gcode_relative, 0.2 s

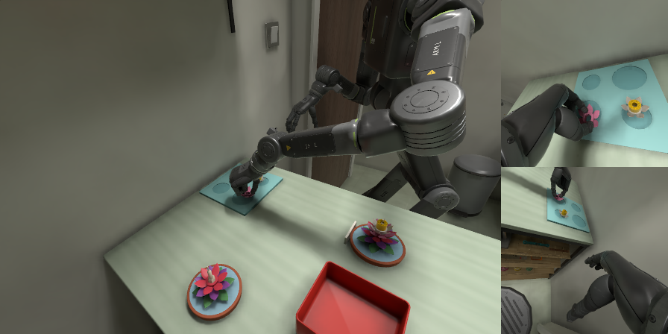R 294 -30 92, 0 0 -100, 91 42 0, 96, tips 15 -12 123, 21 106 124, 4 106 125, -13 107 122, -28 104 102. L 490 325 36, 0 -20 -98, -100 4 -1, 10, tips 15 -28 124, 15 -62 125, 6 -44 66, -9 -40 58, -21 -41 53. Base. Camera 350 896 492, 17 -83 -53, -99 -14 -10

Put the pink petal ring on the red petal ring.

T2 G91 G1 X1.6 Y11.1 Z38.3 A0.0 B0.0 C1.9 S0.0
T2 M100 (middle) 0.0 -0.6 -0.9
T2 M100 (ring) -0.9 -0.9 -1.1
T2 M100 (little) -0.4 -0.5 -1.0
